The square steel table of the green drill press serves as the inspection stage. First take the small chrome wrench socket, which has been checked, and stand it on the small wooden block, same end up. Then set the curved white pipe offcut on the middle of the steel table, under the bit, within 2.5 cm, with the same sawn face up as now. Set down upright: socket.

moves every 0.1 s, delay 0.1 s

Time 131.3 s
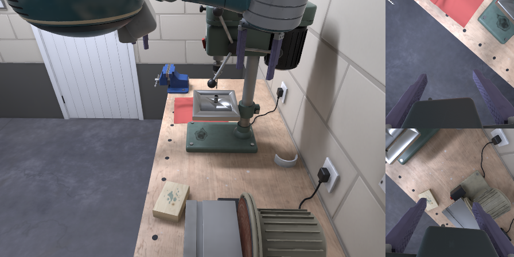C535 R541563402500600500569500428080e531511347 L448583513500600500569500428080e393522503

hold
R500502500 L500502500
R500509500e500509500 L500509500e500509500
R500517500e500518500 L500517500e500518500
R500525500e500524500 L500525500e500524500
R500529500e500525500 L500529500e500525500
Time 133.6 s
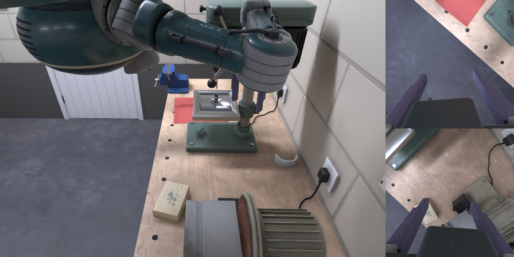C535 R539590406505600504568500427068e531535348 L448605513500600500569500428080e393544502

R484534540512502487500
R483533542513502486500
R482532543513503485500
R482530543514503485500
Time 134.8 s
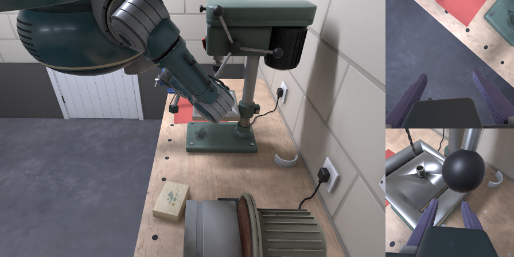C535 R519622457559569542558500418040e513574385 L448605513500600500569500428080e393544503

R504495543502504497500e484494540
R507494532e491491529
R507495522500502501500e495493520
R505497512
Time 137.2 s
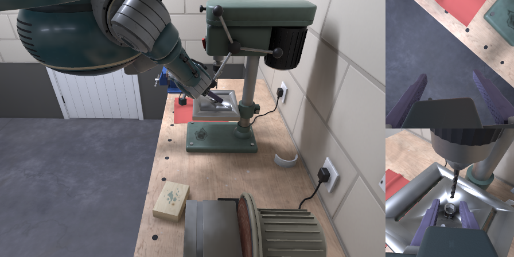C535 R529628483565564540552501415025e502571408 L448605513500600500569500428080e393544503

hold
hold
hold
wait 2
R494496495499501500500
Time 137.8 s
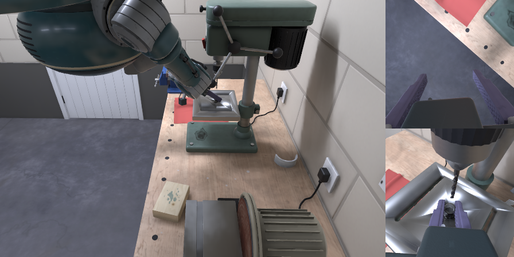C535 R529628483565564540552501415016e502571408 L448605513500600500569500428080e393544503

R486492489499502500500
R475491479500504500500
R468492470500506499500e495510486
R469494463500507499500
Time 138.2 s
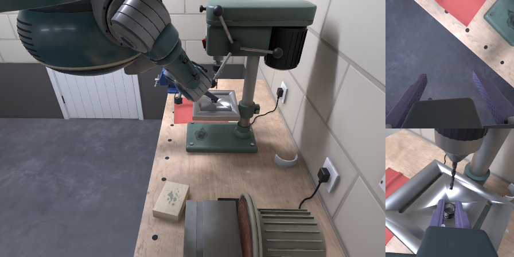C535 R524625479566565539550500414016e502573405 L448605513500600500569500428080e393544503

R476494461500507499500
R492495457500505500500
R506496454500504500500
R513502449e520503459
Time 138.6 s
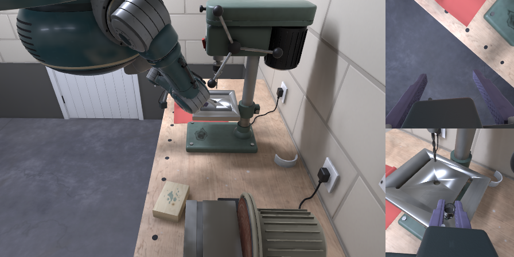C535 R514623464569564534544501410016e502577397 L448605513500600500569500428080e393544503

R511510446e518501456
R501519445e510501457
R491525447
R483529450
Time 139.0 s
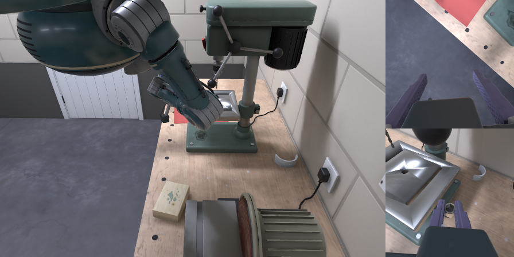C535 R518626443569564533542501409016e508578380 L448605513500600500569500428080e393544503

R479530453
R476531455
R473532456499501500500e483505481
R472533457e481505485
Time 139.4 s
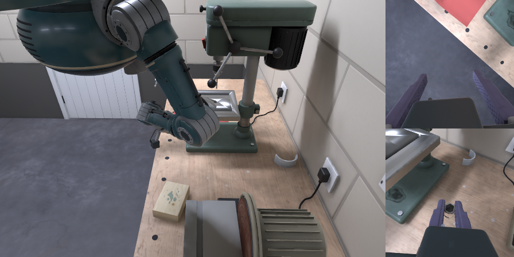C535 R510638425570564532542500409016e504580367 L448605513500600500569500428080e393544503

R472533459e478505488
R472534459e475506489
R472533461500501501500e472506492
R474532466e471506496
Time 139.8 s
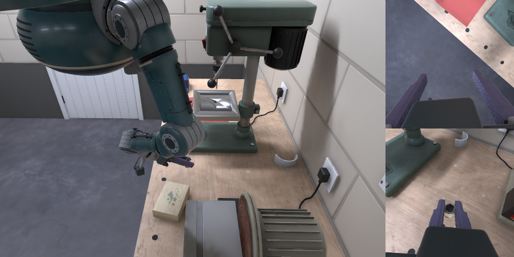C535 R499651408570564531541500409016e495582362 L448605513500600500569500428080e393544503

R478530471e471505500
R483527477
R487523482
R491518489
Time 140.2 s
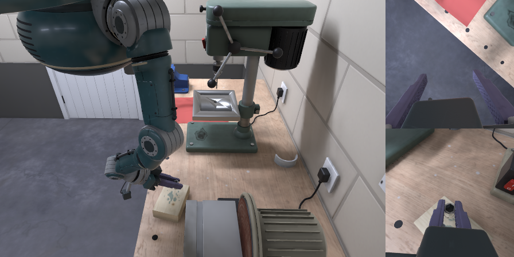C535 R490664395570564531540500409016e481585362 L448605513500600500569500428080e393544503

R495513494
R498508498
hold
hold
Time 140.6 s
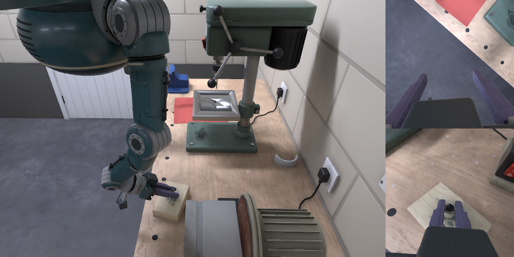C535 R488668393570564531540500409016e477585364 L448605513500600500569500428080e393544503

hold
R500500500500500500520
hold
hold
hold
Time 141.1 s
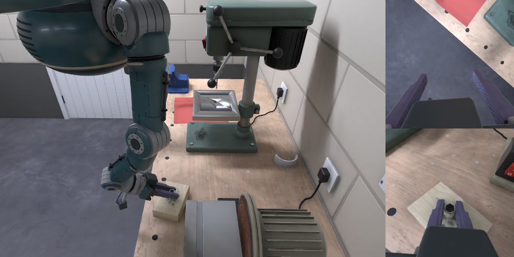C535 R488668393570564531540500408024e477585364 L448605513500600500569500428080e393544503

R501500500
hold
R500497499
R498490499
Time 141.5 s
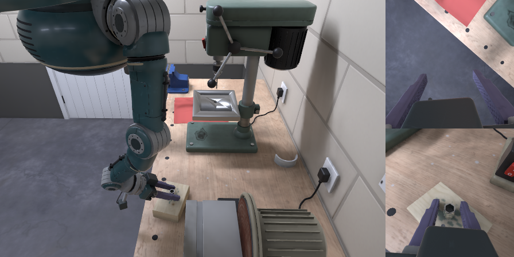C535 R488668393570564531540500408036e477585364 L448605513500600500569500428080e393544503

R504481502
R515473507500501499500
R529467513
R538464517e544489491
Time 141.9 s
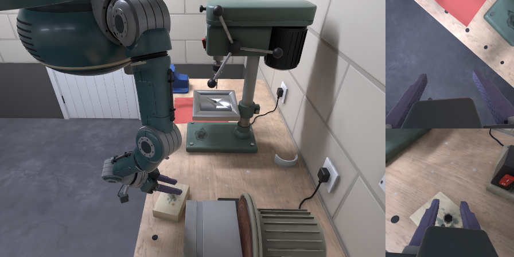C535 R493659395570564530539500408036e487583358 L448605513500600500569500428080e393544503

R544463520501500498500e545486494
R547464521501501498500
R548466522501501498500
R549468523501501498500
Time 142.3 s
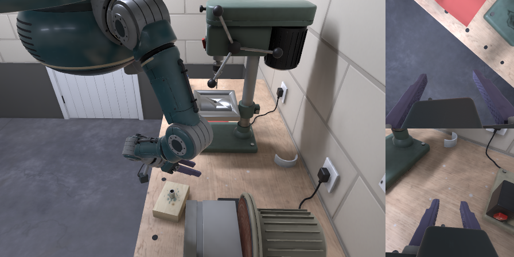C535 R510645403571563529538500408036e504577356 L448605513500600500569500428080e393544502

R548470523501501498500
R549470523501502498500e529481502
R550472523501502498500e528480504
R550473522e525481505
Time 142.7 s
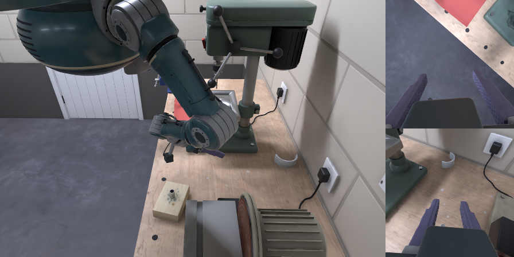C535 R527634411573562529537500407036e513571356 L448605513500600500569500428080e393544502

R550475522501502498500e522482505
R551475523
R551477524501502498500
R552478524500502499500
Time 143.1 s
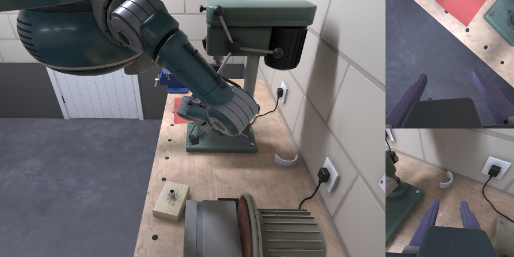C535 R547625420575560528534500406036e522564358 L448605513500600500569500428080e393544503

R551480525500503499500
R552481524501503499500e513489518
R552483524501503498500e511490521
R554484524501503498500e510491524
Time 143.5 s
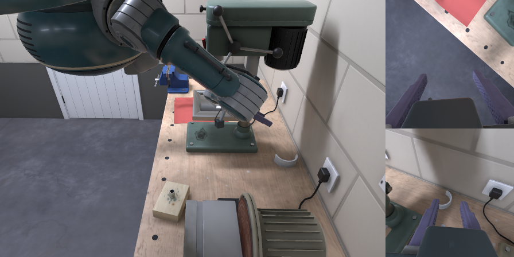C535 R570616430577558524530500405036e528558365 L448605513500600500569500428080e393544503

R550487524501503499500
R546489522500503499500
R538492518500503499500
R528495514500502499500
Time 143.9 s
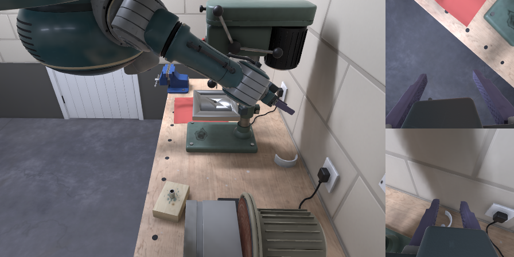C535 R587612438579557522526500404036e530557373 L448605513500600500569500428080e393544503

R517498508
hold
hold
hold
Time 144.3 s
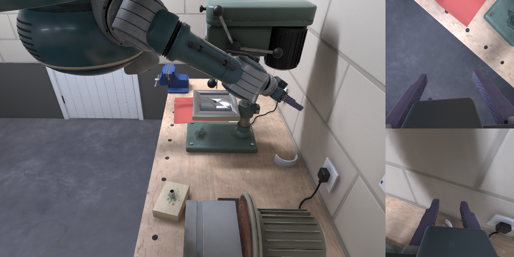C535 R593611441580557521525500403036e530556379 L448605513500600500569500428080e393544503

hold
R500501500
hold
R499501500
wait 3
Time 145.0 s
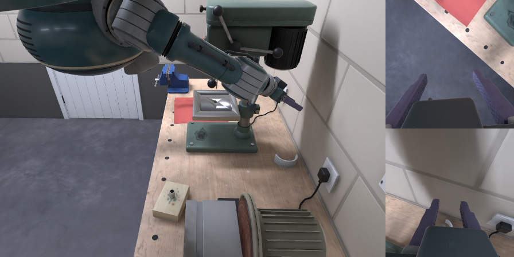C535 R593611441580557521525500403036e530556379 L448605513500600500569500428080e393544503

R500502500 L500501500
R500505500e500504501 L500505500e500504500
R500511500e501510501 L500511500e500510500
R500516500e501516500 L500516500e500516500
R501521500e500521501 L500521500e500521500
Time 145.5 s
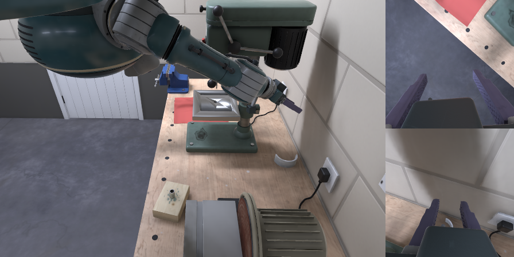C535 R593614441580557521525500403036e530558379 L448608513500600500569500428080e393546503

R500525500e499524502 L500526500e500523500
R500527500e498525502 L500528500e500524500
R500526500e499524501 L500525500e500523500
R500523500e500523501 L500523500e500523500
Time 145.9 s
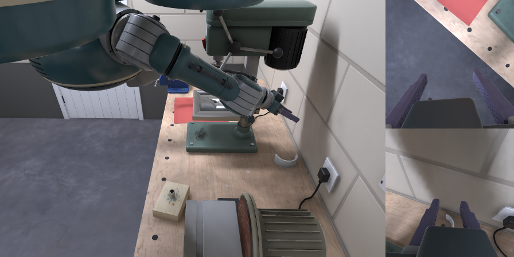C535 R593624441580557521525500403036e530567380 L448618513500600500569500428080e393555502

R500522500e500522500 L500522500e500523500
R500521500e500521500 L500521500e500522500
R500520500e500521500 L500520500e500521500
R500520500e501521500 L500520500e500520500
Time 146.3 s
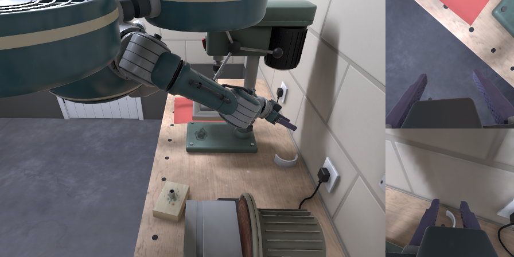C535 R593634441580557521525500403036e530578380 L448628513500600500569500428080e393566502

R500522500e500522500 L500522500e500521500
R501522500e500522500 L500522500e500522500
R500522500e500522500 L500522500e500522500
R500521500e501521500 L500521500e500522500
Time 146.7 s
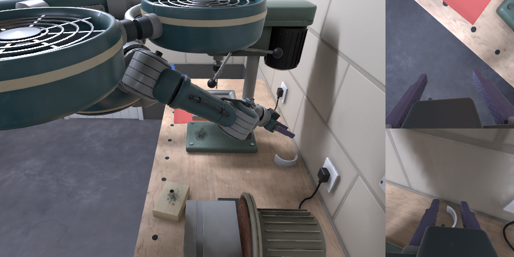C535 R593641441580557521525500403036e530584380 L448635513500600500569500428080e393572502

R500521500e500522500 L500522500e500522500
R500521500e500522500 L500522500e500522500
R500522500e500522500 L500522500e500522500
R500522500e500522500 L500521500e500522500
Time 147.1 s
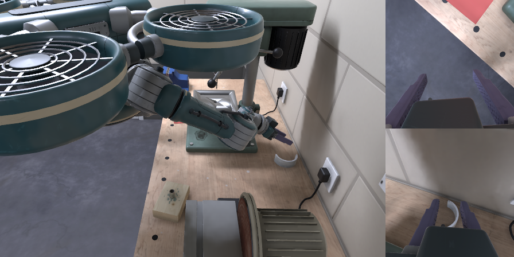C535 R593650441580557521525500403036e530593380 L448644513500600500569500428080e393581502

R500522500e500522500 L500521500e500522500
R500522500e500522500 L500522500e500522500
R500522500e500522500 L500522500e500522500
R500519500e501521499 L500519500e500521501
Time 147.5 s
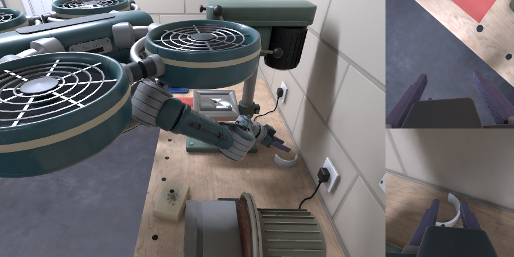C535 R593659441580557521525500403036e530602380 L448653513500600500569500428080e393589502

R500515500e502518498 L500514500e500519501
R500508500e502511498 L500509500
R500503500
hold
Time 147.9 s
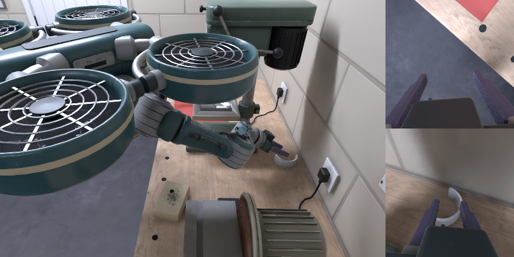C535 R593663441580557521525500403036e530609379 L448658513500600500569500428080e393597503

hold
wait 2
R504503495500497500500 L500500500
R509505490500495501500
R512507486500494501500
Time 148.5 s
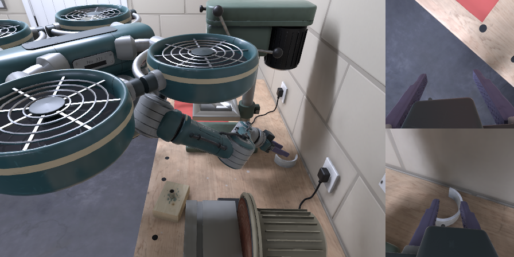C535 R594664440579557522527500404036e531608377 L448658513500600500569500428080e393597503

R511507489500494501500
R507505493500496500500
hold
hold
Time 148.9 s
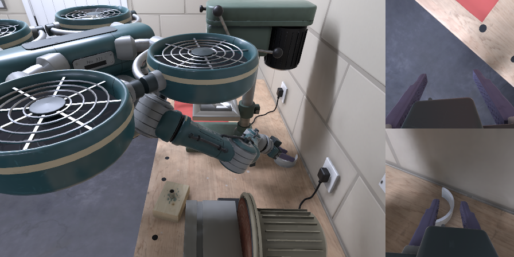C535 R597666436577558527533500406036e531608374 L448658513500600500569500428080e393597503

hold
hold
hold
R501499501
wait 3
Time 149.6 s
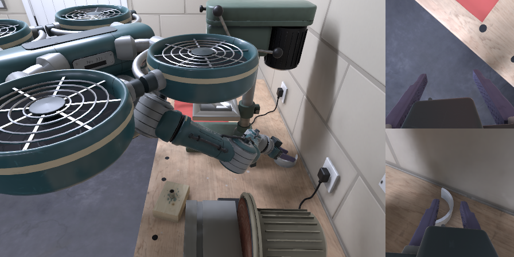C535 R598666436577557527533500406036e531608374 L448658513500600500569500428080e393597503

R504506501500500500497
R509512502
R515518504
R517521505
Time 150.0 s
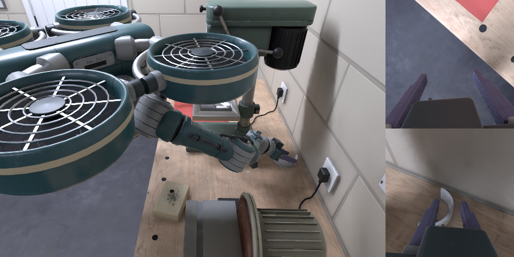C535 R600669437577557527533500406036e530609376 L448658513500600500569500428080e393597503

R516519505
R511514503
R506508502
hold
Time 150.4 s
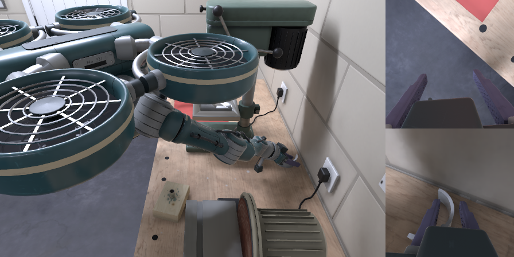C535 R606676439577557527533500406033e527612387 L448658513500600500569500428080e393597503

R501501501
hold
R500500500500500500467
hold
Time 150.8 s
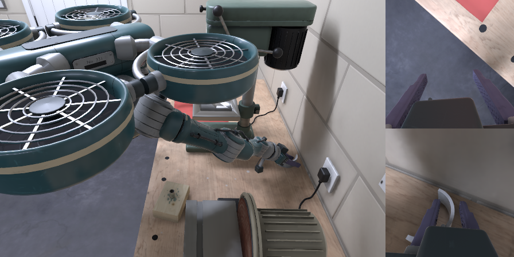C535 R606676439577557527533500406033e526612389 L448658513500600500569500428080e393597503

hold
hold
hold
hold
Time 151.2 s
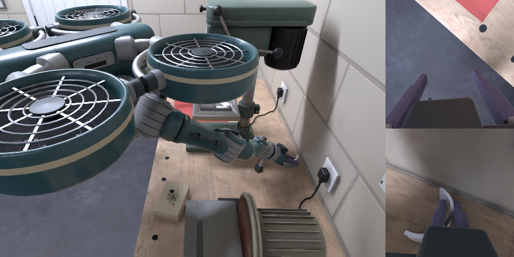C535 R606676439577557527533500406011e526612389 L448658513500600500569500428080e393597503

hold
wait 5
Re496506500
Re494509499
Re493510500
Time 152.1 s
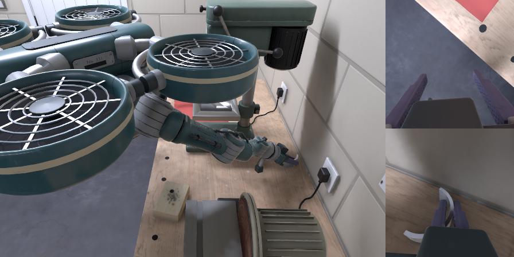C535 R606676439577558527533500406011e526613389 L448658513500600500569500428080e393597503

hold
Re494507501
Re493508502
Re492508503
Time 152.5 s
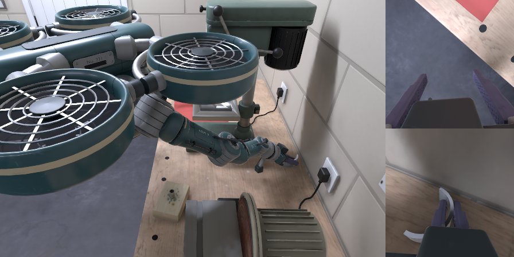C535 R606676439577557527533500406011e524616389 L448658513500600500569500428080e393597503

Re493507503
Re493506504
Re493506505
hold
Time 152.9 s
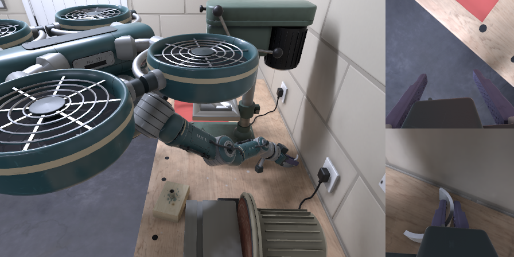C535 R606676439577557527533500406011e521619390 L448658513500600500569500428080e393597503

Re494505505
R499494503500499500500
R498486508500497500500
R495476519500491500500
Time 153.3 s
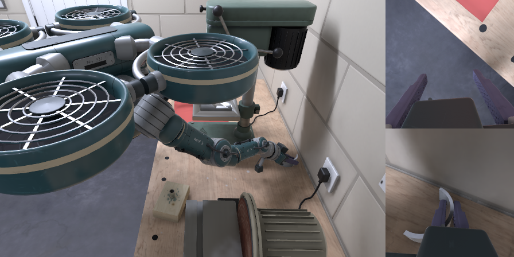C535 R606675440577558528534500406011e518621391 L448658513500600500569500428080e393597503

R490471532500484500500
R484468543500477500500
R481466549500472500500
R479465548500468500500
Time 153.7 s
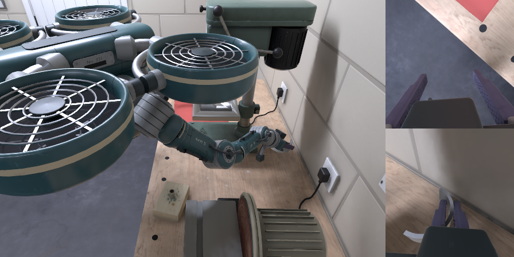C535 R601664453569558545555500416011e520620388 L448658513500600500569500428080e393597503

R478463543500465501500e519477499
R479462529500463501500e518476499
R480459515501463501500e516476499
R481457498501463500500
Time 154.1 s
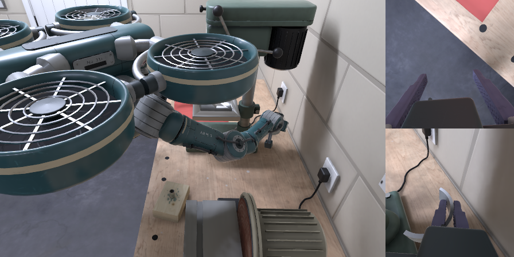C535 R593650467541559570587500450011e527612387 L448658513500600500569500428080e393597503

R479455486501462500500
R474455478501463500500
R467456475502464500500
R459464482501469500500
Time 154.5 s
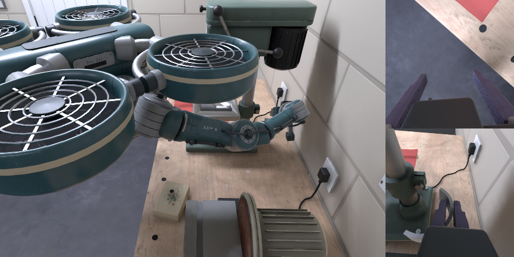C535 R582630460498558582600499503011e534599385 L448658513500600500569500428080e393597503

R453472493500475501500
R448481507499481501500
R447489518500486501500
R447495527500490501500
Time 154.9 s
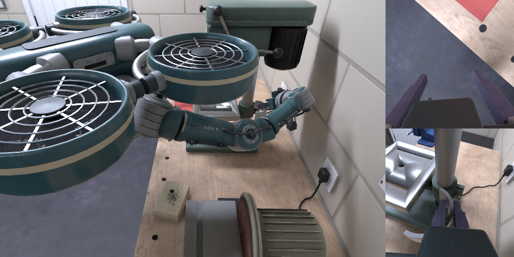C535 R565622461477558578596499529011e535598383 L448658513500600500569500428080e393597503

R449499532500493501500
R451501535500495501500
R453503536500496501500
R457504534500497501500
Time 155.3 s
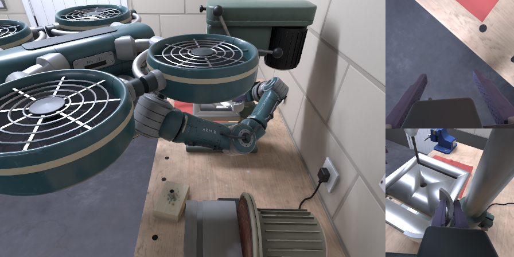C535 R546622473470558576593499538011e532604385 L448658513500600500569500428080e393597503

R462505532
R470506526500499500500e494504514
R476507522
R483506515
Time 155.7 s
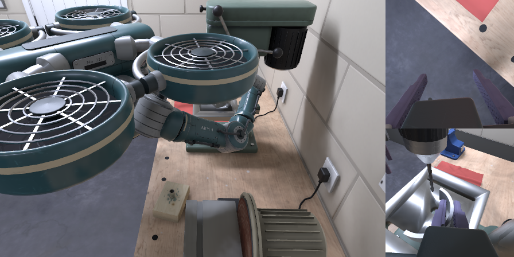C535 R532624485467558575592500540011e529607392 L448658513500600500569500428080e393597503

R488506510
R495505505
hold
R500501500
